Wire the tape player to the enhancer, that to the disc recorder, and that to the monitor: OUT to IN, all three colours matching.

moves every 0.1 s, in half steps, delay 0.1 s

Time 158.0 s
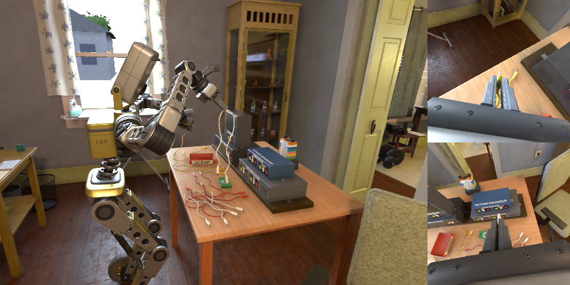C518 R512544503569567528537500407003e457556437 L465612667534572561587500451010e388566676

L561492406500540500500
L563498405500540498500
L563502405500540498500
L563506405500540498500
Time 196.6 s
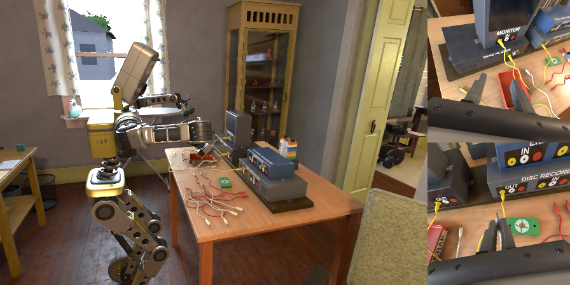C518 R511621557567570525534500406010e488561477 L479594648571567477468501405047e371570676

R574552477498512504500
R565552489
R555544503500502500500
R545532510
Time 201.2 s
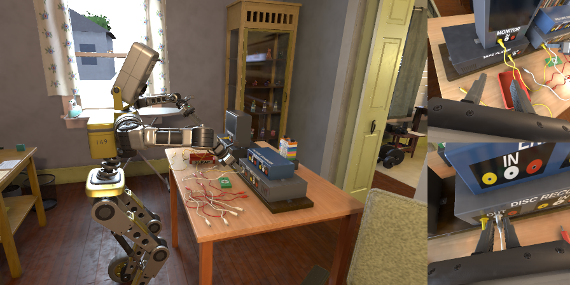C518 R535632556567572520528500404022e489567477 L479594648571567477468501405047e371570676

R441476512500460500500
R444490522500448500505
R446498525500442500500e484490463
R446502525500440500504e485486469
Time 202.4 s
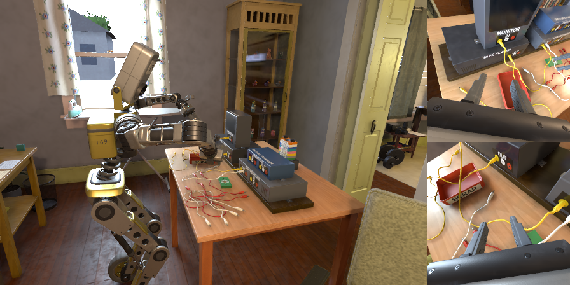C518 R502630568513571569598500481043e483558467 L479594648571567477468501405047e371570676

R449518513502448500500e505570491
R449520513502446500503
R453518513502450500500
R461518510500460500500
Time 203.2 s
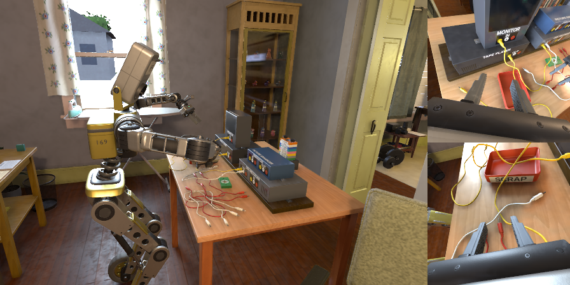C518 R486637572473571565593500538046e486576469 L479594648571567477468501405047e371571676

hold
R500498500500500500474
hold
R500500500
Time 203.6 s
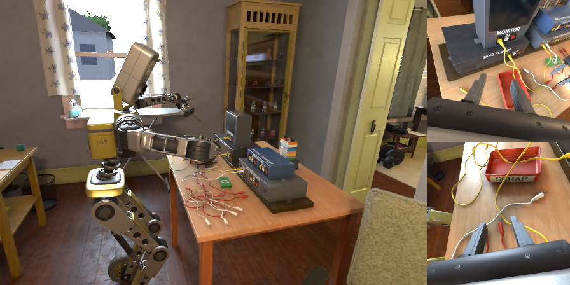C518 R486637572473571565592500538044e486576469 L479594648571567477468501405047e371571676

hold
R500502500
R498514500500498500500
R498528502500494500500
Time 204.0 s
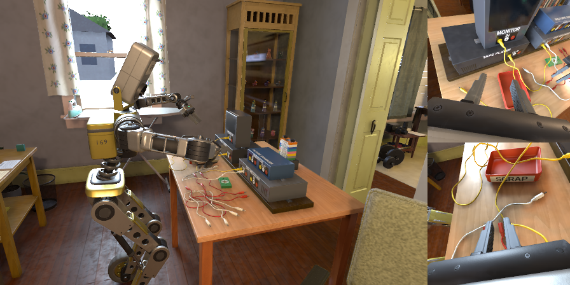C518 R486637572473571565592500538020e486576469 L479594648571567477468501405047e371571676

R498536502500494500500
R498536502500496498500
R498532500
R500524500500498500500
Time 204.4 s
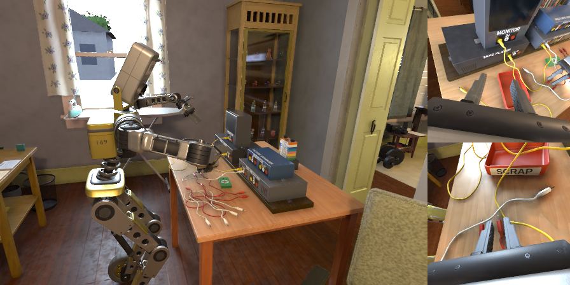C518 R486644573471571564591500542020e486580471 L479594648571567477468501405047e371571676

R500514500
hold
hold
hold
R500500500500500500480
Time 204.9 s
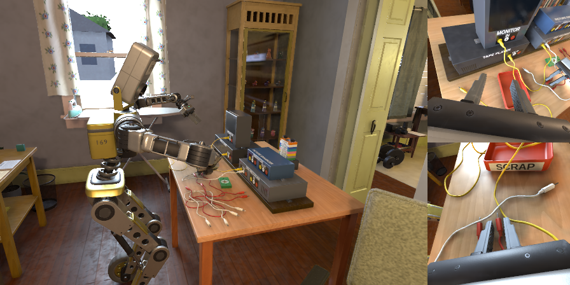C518 R486647573470571564591500542020e487582472 L479594648571567477468501405047e371571676

hold
hold
hold
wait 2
R500480500500502500506
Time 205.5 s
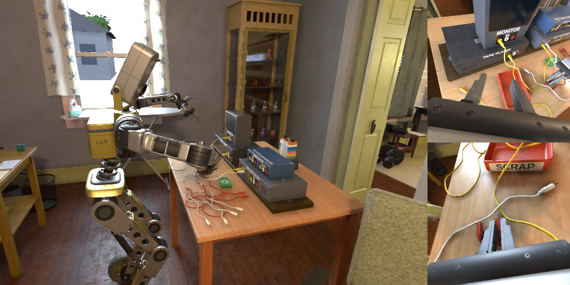C518 R486647573470571564591500542009e487582472 L479594648571567477468501405047e371571676

R502458498500504500500
R507434491500516500500
R514422482500530500500e486436461 Le502500500
R523424474500546500500
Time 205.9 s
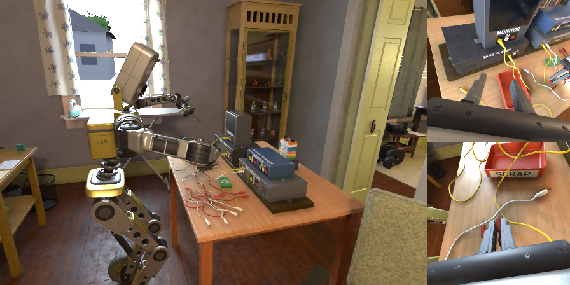C518 R487637571476571566594500534010e485573466 L479594648571567477468501405047e371571676

R529438469500558500500
R533458469500560500500
R535474468500556502500e477466470
R541484470500556502500e480514464
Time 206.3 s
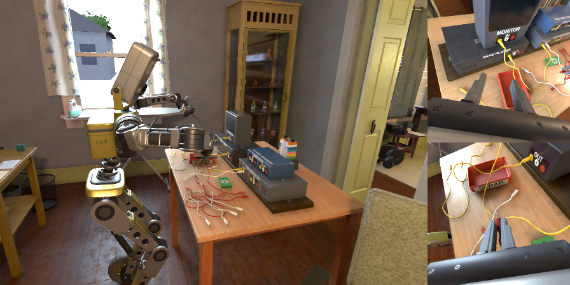C518 R492626566501571570600499500010e481562460 L479594648571567477468501405047e371571676

R549492467500562502500e485536467
R555496464502566500500e490532479
R555496464502566498500e497524490
R555500462502566500500e504518502
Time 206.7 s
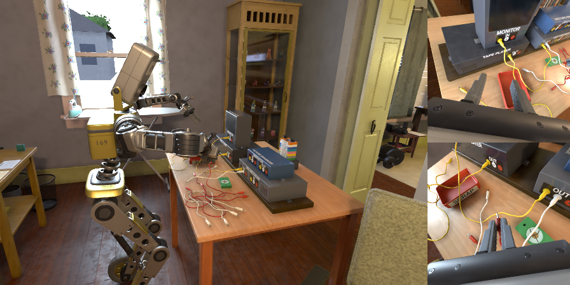C518 R502624559530571564591500458010e477566454 L479594648571567477468501405047e371571676

R557506462500564500500
R561512464500564500500
R565518465500564500500
R569526469500558500500
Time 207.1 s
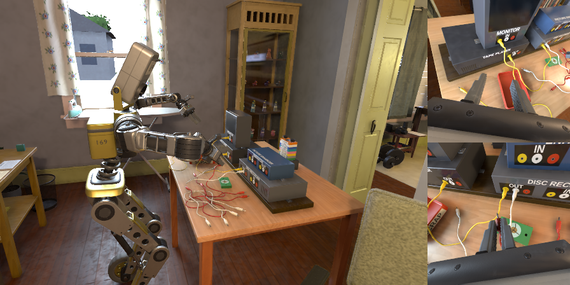C518 R516625550559570540557500418010e481571458 L479594648571567477468501405047e371571676

R572536477500552500500e526516544
R565540489500534500500e524512542
R555538505500514498500
R541528510
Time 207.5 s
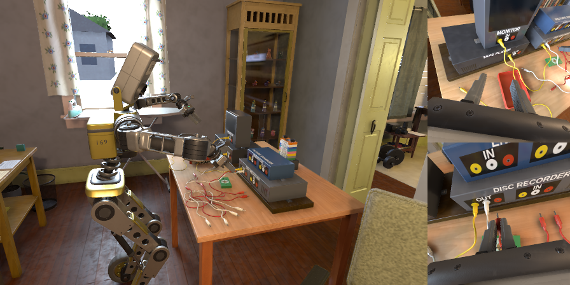C518 R529631546568570521529500404010e484573465 L479594648571567477468501405047e371571676

R533516509
R521506506
hold
hold
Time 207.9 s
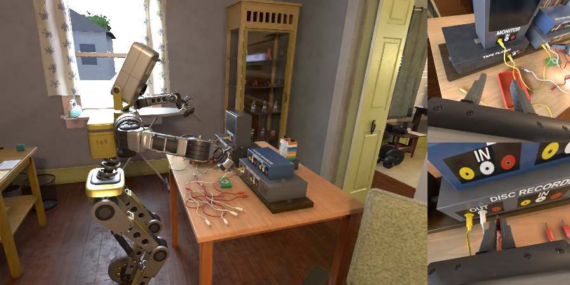C518 R536636548569570520528500404010e486576469 L479594648571567477468501405047e371571676

R500498500500500500490
R502500502
R506500503500502500500
R509500505500504502500
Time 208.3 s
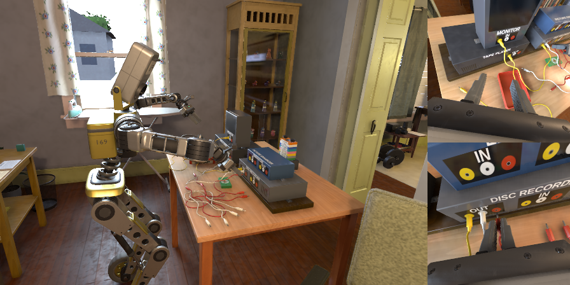C518 R536636548569570520528500404009e486576469 L479594648571567477468501405047e371571676

R510498503
R512498503500500500500
R512500503
R513498505
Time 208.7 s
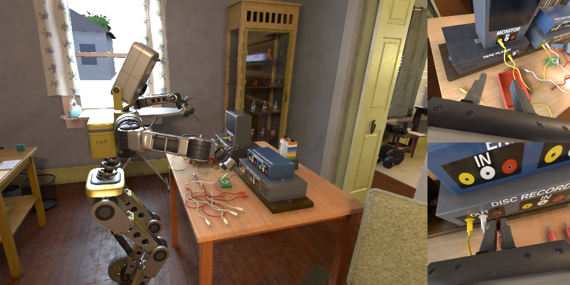C518 R538636549568571519527500404009e487576471 L479594648571567477468501405047e371571676

R513498505
R515498505
R515498505
R517498504
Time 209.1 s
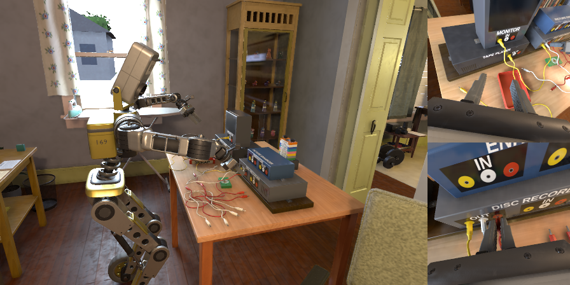C518 R540636549568571519527500404009e487576472 L479594648571567477468501405047e371571676

R519498506
R519498506
hold
R510498503
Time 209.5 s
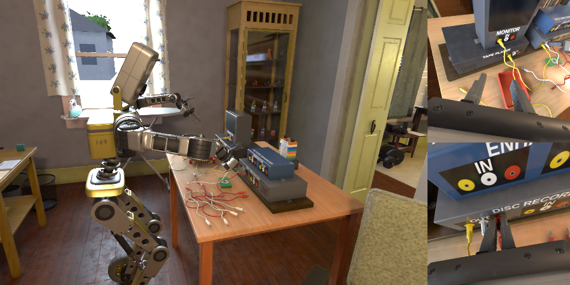C518 R541636550568571519527500404009e487576472 L479594648571567477468501405047e371571676

R508498501
R504498502
R500498500
R498498500
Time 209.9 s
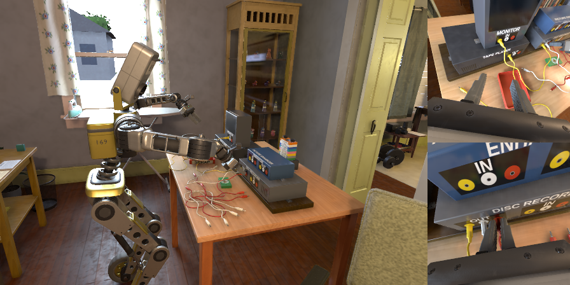C518 R541636550568571519527500404009e487576472 L479594648571567477468501405047e371571676

hold
hold
R498496500500500500510
hold
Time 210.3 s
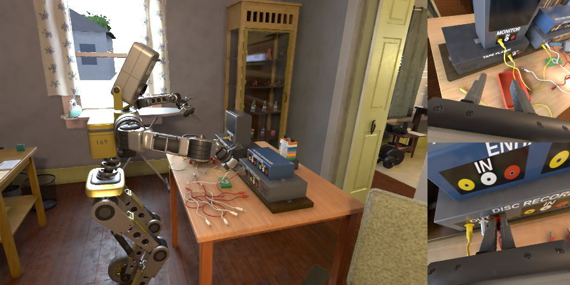C518 R541636550568570519527500404009e487576472 L479594648571567477468501405047e371571676

hold
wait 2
R500502500
hold
hold
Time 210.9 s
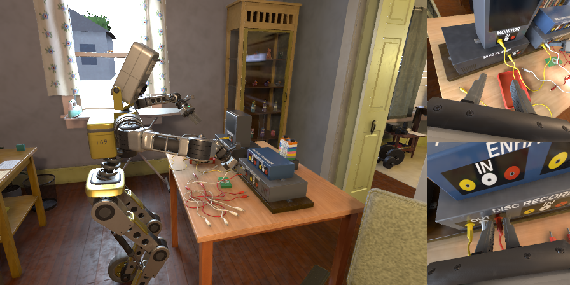C518 R541635550568570519527500404019e487576472 L479594648571567477468501405047e371571676

R490488497e500488498 L507506489500492502500
R475474492 L516514474500482502500
R464460483 L524524455500468502500
R459452474500498498504 L530530441500458502500e568484501
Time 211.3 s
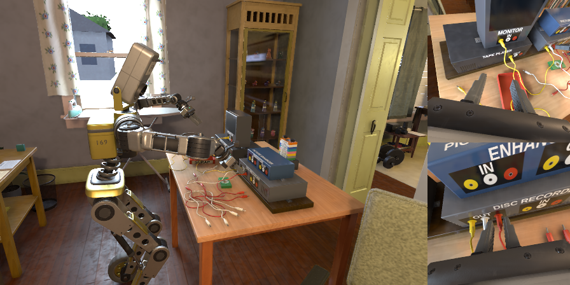C518 R537632549568570519527500404019e487574470 L481596645572568483477501403047e373571676

R462448458500494498500 L537534430500450502500
R470448441502490498506 L541534428500446500500
R480452424502486498500 L539536426498444500500
R487456413502484498505 L539534428498444500500
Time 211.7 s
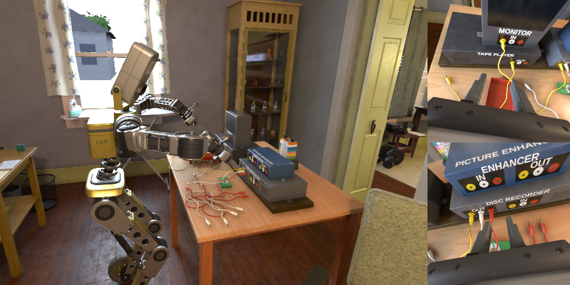C518 R530621538568569523532500405029e480570458 L489604630572569510513501401047e394568675

R491456408502482496500 L537536426500444500500e659496424
R493456410502482496505 L535538426500444500500
R493456410502482496500 L533540426498446500500
R493456410502482496505 L531548427498448502500
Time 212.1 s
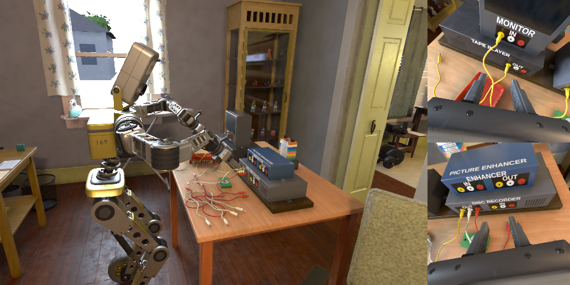C518 R528611519567567533544500410039e462570438 L497611615562569537551500414047e426568661

R493460412502484496500e445514469 L527560431498452502500e589514387
R494462420502486498500e422520468 L524568437498458500500e570508393
R492472440502488498500 L521568450500466500500e549524407
R494482460500490498500 L516568458500472500500e536528418
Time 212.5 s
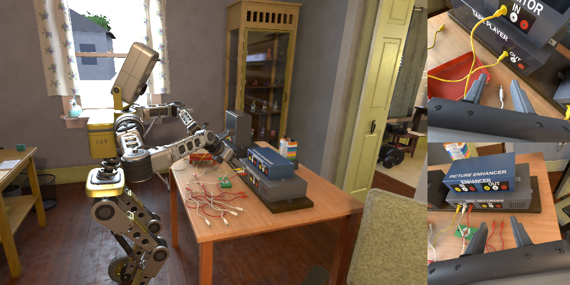C518 R526602500564565542554501416044e440575426 L503626600544570556579500438047e449573633

R498490482 L511554471498480500500e524512437
R501498494500498500503 L508536481498488500500
L505516489498494500500
hold
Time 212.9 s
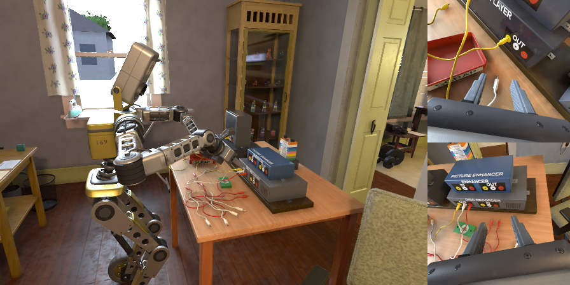C518 R526601498563564544557500418047e438576426 L505635595537570560585500447047e452576624

hold
R498500500
hold
hold
hold
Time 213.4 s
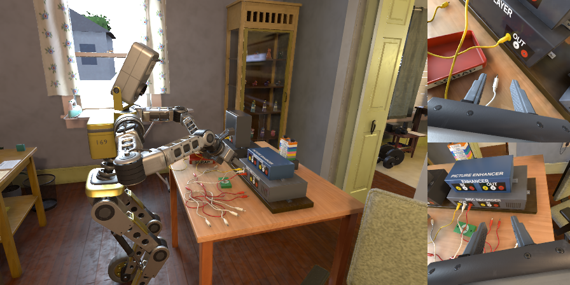C518 R526601498563564543557500418047e438576426 L505635595537571560585500447047e452576623

L503516506500500500473
L505534510500502500500
L505546512
L505546510
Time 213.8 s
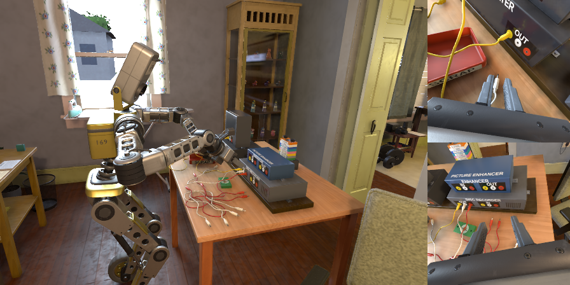C518 R526601498563564543556500417047e438576426 L506639596538571560585500447020e452578623

L503538508
L500528502
L500516500
hold
